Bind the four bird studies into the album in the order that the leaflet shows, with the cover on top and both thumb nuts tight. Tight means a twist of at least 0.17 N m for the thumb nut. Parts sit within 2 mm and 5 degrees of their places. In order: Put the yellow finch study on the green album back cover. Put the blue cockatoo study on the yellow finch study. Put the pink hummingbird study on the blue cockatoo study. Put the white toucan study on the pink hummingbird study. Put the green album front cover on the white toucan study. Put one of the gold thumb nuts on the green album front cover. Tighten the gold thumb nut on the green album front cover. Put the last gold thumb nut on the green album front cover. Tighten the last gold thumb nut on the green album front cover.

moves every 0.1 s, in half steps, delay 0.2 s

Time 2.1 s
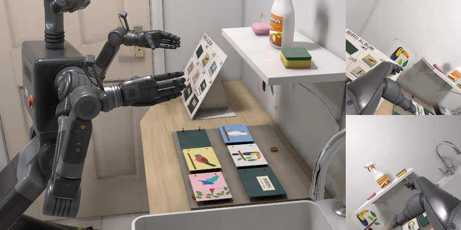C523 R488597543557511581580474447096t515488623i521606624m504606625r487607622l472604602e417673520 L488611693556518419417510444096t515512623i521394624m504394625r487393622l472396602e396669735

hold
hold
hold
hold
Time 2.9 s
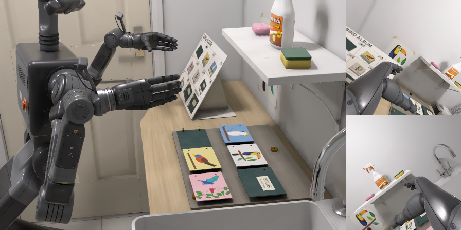C523 R486596538558511581580474446096t515488623i521606624m504606625r487607622l472604602e413673513 L485612689556518419417510445096t515512623i521394624m504394625r487393622l472396602e393669728

Ri500501500
Rt500495498i500506497m500503498r500501500
Rt497487494i500515492m500510494r500506497l500503498
Rt500481488i500519488m500514491r500514491l500507495
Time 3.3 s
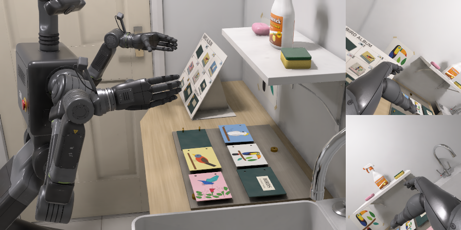C523 R486596538558511581580474446096t515488623i521606624m504606625r487607622l472604602e413673513 L486612689556518419417510445096t515512623i521394624m504394625r487393622l472396602e393669728

Rt501481486i500519487m500520486r500517488l498515488
Rt500488489i500513488r500517487l498516485
Rt500494493m500510492
Rr500507494
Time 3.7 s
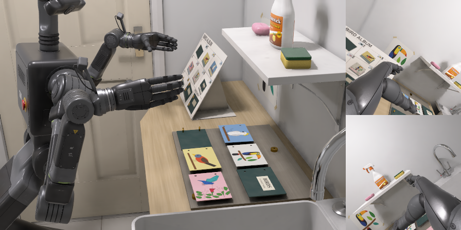C523 R486596538558511581580474446096t515467611i521625613m504624614r487622612l471614595e413673513 L486612689556518419417510445096t515512623i521394624m504394625r487393622l472396602e393669728

Rl499504496
hold
R502500504l499504496
R505500507500498500500l499503496
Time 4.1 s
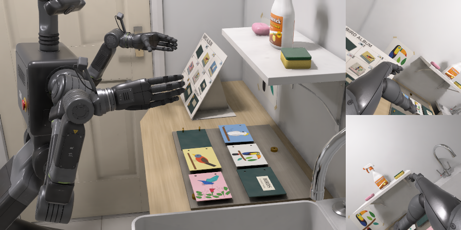C523 R486596538558511581580474446096t515464606i521630607m504630608r487631605l471620589e413673513 L486612689556518419417510445096t515512623i521394624m504394625r487393622l472396602e393669728

R510502509501496502500
R516502513501494502500e517502499
R519504516501492502500l500501499e525504503
R523506523501490502500e529506503
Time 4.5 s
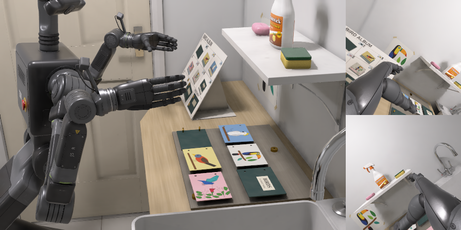C523 R487597539556511582582475448096t515464606i521630607m504630608r487631604l469624584e413673513 L486612689556518419417510445096t515512623i521394624m504394625r487393622l472396602e393669728

R527508528502488504500e531504502
R531508533502488504500e536504503
R532508536502486504500e538502504
R534508545500484504500e543502504
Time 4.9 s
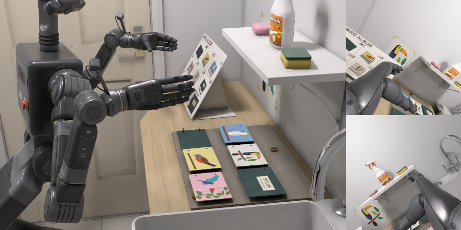C523 R491599544549511586586477454096t515464606i521630607m504630608r487631604l469625583e419674513 L486612689556518419417510445096t515512623i521394624m504394625r487393622l472396602e393669728

R536508550498482505500e547500504
R538510556498482505500e550498505
R539512562496480506500e552496505
R536512567494480507500e554494506
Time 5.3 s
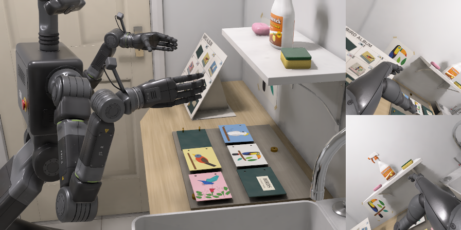C523 R498601553539513591591479464096t515464606i521630607m504630608r487631604l469625583e427674514 L486612689556518419417510445096t515512623i521394624m504394625r487393622l472396602e393669728

R534510572492480506500e559492506
R533512579490478506500e561488505
R530514583489478505500e559484506
R526516584487480505500e558482509
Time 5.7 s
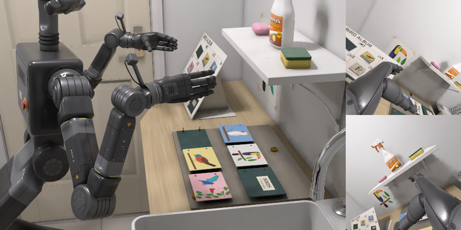C523 R505604567524518595596482479096t515464606i521630607m504630608r487631604l469625583e439673515 L486612689556518419417510445096t515512623i521394624m504394625r487393622l472396602e393669728

R521518589483480505500e558478509
R517520588480480504500e558474509
R514526587478482505500e557472507
R512530586476482504500e554468506
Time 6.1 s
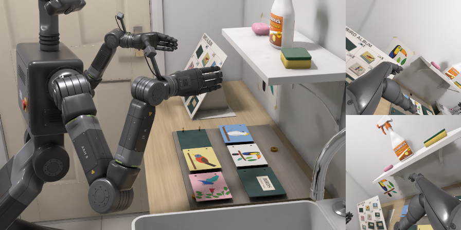C523 R510608584508529595599485496096t515464606i521630607m504630608r487631604l469625583e451669517 L486612689556518419417510445096t515512623i521394624m504394625r487393622l472396602e393669728

R510534582473484503500e552464505
R508538577473486503500e547462504
R505544569470488501500e545462503
R502548562468488502500
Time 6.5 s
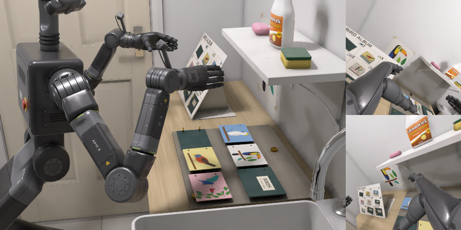C523 R512614599497543590599487509096t515464606i521630607m504630608r487631604l469625583e462663518 L486612689556518419417510445096t515512623i521394624m504394625r487393622l472396602e393669728

R502550553468490500500
R506554545468492500500e532458500
R506558536467494499500e529456497
R506560526467498499500e524456495
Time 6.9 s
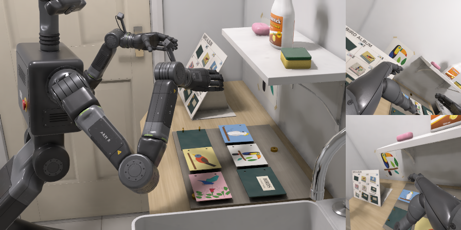C523 R513626613488563577598493521096t515464606i521630607m504630608r487631604l469625583e471655519 L486612689556518419417510445096t515512623i521394624m504394625r487393622l472396602e393669728

R506562515467498499500e522460495
R507558506469500498500e517460495
R510560498469500498500e515460494
R511558491469502498500e512460493
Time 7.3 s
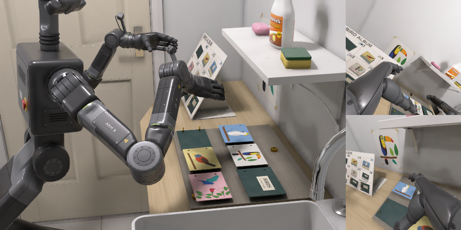C523 R515640617487579560597498525096t515464606i521630607m504630608r487631604l469625583e476646518 L486612689556518419417510445096t515512623i521394624m504394625r487393622l472396602e393669728

R513556484469502498500e510464492
R512552478471504499500e507466491
R513550473473504498500e504470490
R511546469475504497500e502472490
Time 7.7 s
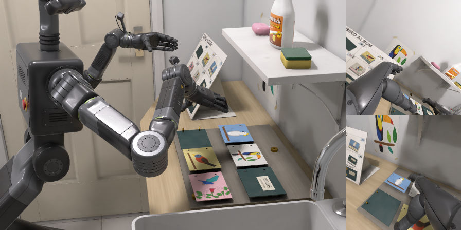C523 R517652614488590541597502524096t515464606i521630607m504630608r487631604l469625583e479638517 L486612689556518419417510445096t515512623i521394624m504394625r487393622l472396602e393669728

R510540468478504498500e501472491
R510536468478504498500e501474491
R509534468480504499500e500480494
R507530469482504499500e498486494
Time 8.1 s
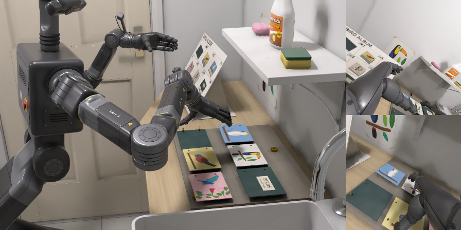C523 R520662607490596526598505520096t515464606i521630607m504630608r487631604l469625583e479632515 L486612689556518419417510445096t515512623i521394624m504394625r487393622l472396602e393669728

R506524472486504497500e496490495
R505520474487504499500e498488494
R504516479489504500500e500486496
R504512483491502499500
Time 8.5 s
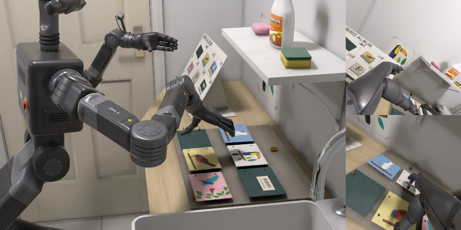C523 R522668600492599515598506517096t515464606i521630607m504630608r487631604l469625583e479629514 L486612689556518419417510445096t515512623i521394624m504394625r487393622l472396602e393669728

R502508488
R499504492497500499500
hold
hold
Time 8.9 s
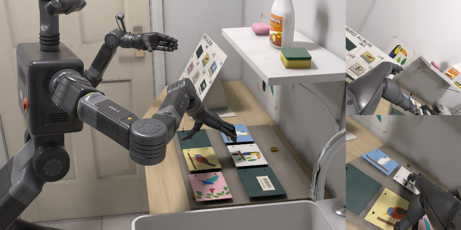C523 R523671597492599510599507515096t515464606i521630607m504630608r487631604l469625583e478627513 L486612689556518419417510445096t515512623i521394624m504394625r487393622l472396602e393669728

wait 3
R496496502
hold
hold
R498496501
hold
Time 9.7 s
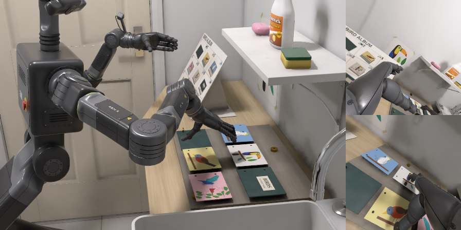C523 R523671597492599510599507515096t515464606i521630607m504630608r487631604l469625583e478627513 L486612689556518419417510445096t515512623i521394624m504394625r487393622l472396602e393669728

hold
R496500500t500504504i500495504m500495504r500495504l501496505
R490504498t500510509i500494505m500490509r500490509
R479512496i500494505m500495505r500493506l501496505
R471518493t500503503i500495504m500495504r500495504l502495505
R464522491t501500500i500495504m500497502r500497502l501496505
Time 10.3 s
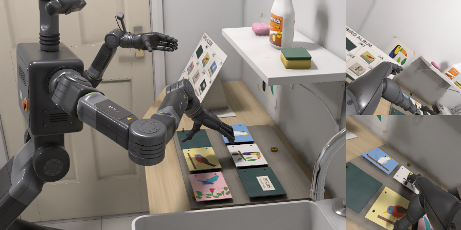C523 R522672597492599510599507515096t515470612i521625611m504624614r487625610l470622587e478627512 L486612689556518419417510445096t515512623i521394624m504394625r487393622l472396602e393669728

R466522490t500499499l501497503
R474516494t500501500
R484508498t500502501
Rt500500501i500498501m500499500
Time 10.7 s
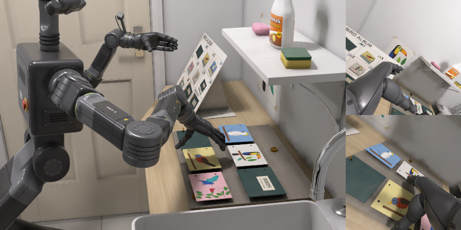C523 R515676595492599510599506515096t515472613i521620616m504620617r487621613l472617593e475627510 L486612689556518419417510445096t515512623i521394624m504394625r487393622l472396602e393669728

Rt500506504i500494503m500497501
Rt500501501i500500499m500500499
Rt500503501i500498500m500499500
Rt500498498i500504498m500502499
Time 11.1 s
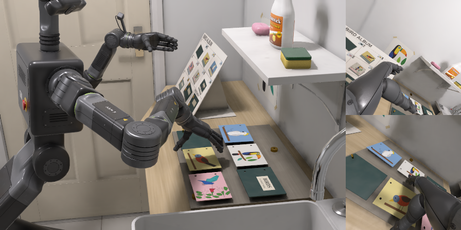C523 R514677595492599510599506515096t515475616i521616617m504619617r487621613l472616593e474627509 L486612689556518419417510445096t515512623i521394624m504394625r487393622l472396602e393669728

Rt500498499m500501500
Rt500498499
R498500501500502500500
R499504503
R500512504498502501500
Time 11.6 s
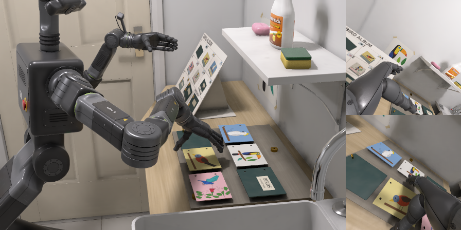C523 R514677595492599510599507515096t515474615i521620616m504620617r487621613l472616593e474627509 L486612689556518419417510445096t515512623i521394624m504394625r487393622l472396602e393669728

R500522506
R500528506
R499528503
R500522500
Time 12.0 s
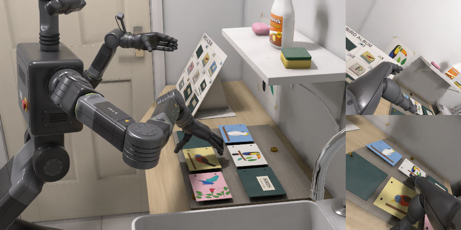C523 R514680595492599509599507514096t515474615i521620616m504620617r487621613l472616593e475629510 L486612689556518419417510445096t515512623i521394624m504394625r487393622l472396602e393669728

R498512501
R498504501
R498500501
hold
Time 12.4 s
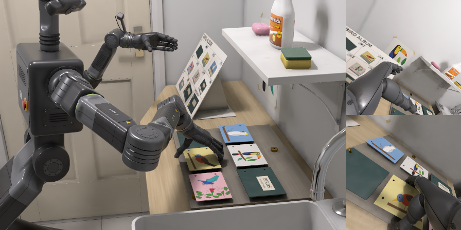C523 R515685596492599509599507514096t515474615i521620616m504620617r487621613l472616593e475630511 L486612689556518419417510445096t515512623i521394624m504394625r487393622l472396602e393669728

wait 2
Rt497502501
Rt498507504
Rt498507504
Rt498508504
Rt497508503
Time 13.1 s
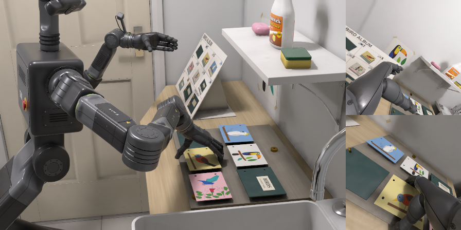C523 R515685596492599509599507514096t513478617i521620616m504620617r487621613l472616593e475630511 L486612689556518419417510445096t515512623i521394624m504394625r487393622l472396602e393669728

Rt496508503
Rt497508503
Rt497508503
Rt497508502
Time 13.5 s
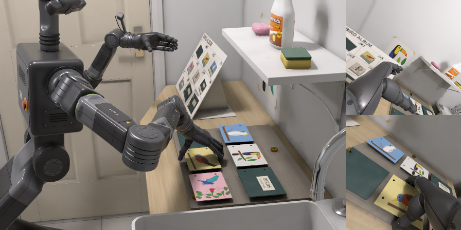C523 R515685596492599509599507514096t509487621i521620616m504620617r487621613l472616593e475630511 L486612689556518419417510445096t515512623i521394624m504394625r487393622l472396602e393669728

Rt495509502
Rt495510501
Rt496509501
Rt497510501
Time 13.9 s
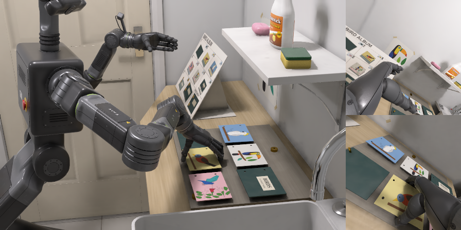C523 R515685596492599509599507514096t505497624i521620616m504620617r487621613l472616593e475630511 L486612689556518419417510445096t515512623i521394624m504394625r487393622l472396602e393669728

Rt498508501
Rt498509501
Rt498509501
hold
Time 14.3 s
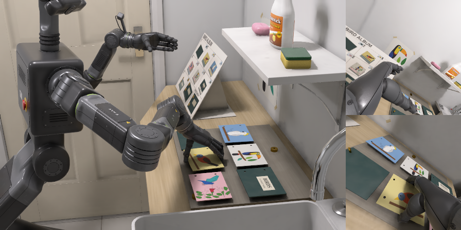C523 R515685596492599509599507514096t501504625i521620615m504621616r487621613l472616593e475630511 L486612689556518419417510445096t515512623i521394624m504394625r487393622l472396602e393669728

Rt499509501
Rt500510501
hold
R498496501
R498488501
R499478503
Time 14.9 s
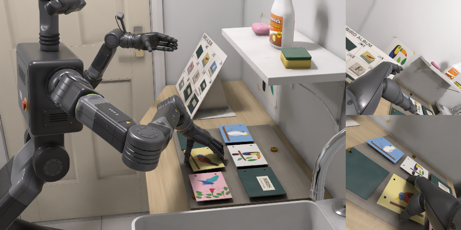C523 R514685596492599509599507514096t499506625i521621615m504622616r487622612l472616593e475630511 L486612689556518419417510445096t515512623i521394624m504394625r487393622l472396602e393669728

R498468510500502500500
R495460526
R493462551e538508540
R488470576500502500500
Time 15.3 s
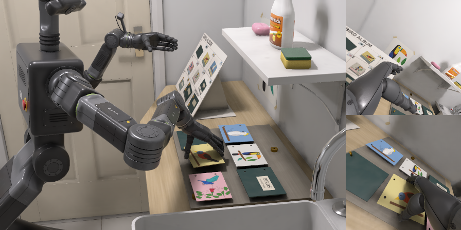C523 R514680597491599509599507513096t499506625i521621615m504622616r487623612l472616593e476630511 L486612689556518419417510445096t515512623i521394624m504394625r487393622l472396602e393669728

R485482595499504503500
R484492604499506503500
R486502601
R486508592500504500500
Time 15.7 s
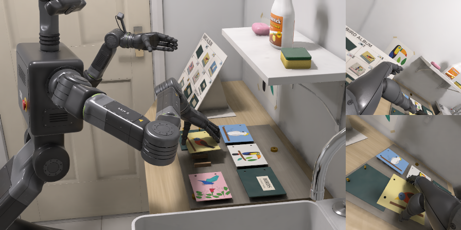C523 R512675613491599509599508511096t499506625i521621615m504622616r487623612l472616593e486634524 L486612689556518419417510445096t515512623i521394624m504394625r487393622l472396602e393669728

R487514568
R490516543
R495514519
R499508507
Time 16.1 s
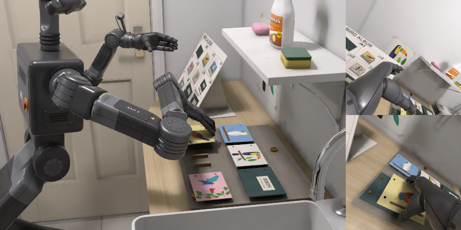C523 R510678629490599509599509508096t499506625i521621615m504622616r487623612l472616593e494641543 L486612689556518419417510445096t515512623i521394624m504394625r487393622l472396602e393669728

R498502501502500499500
hold
hold
hold
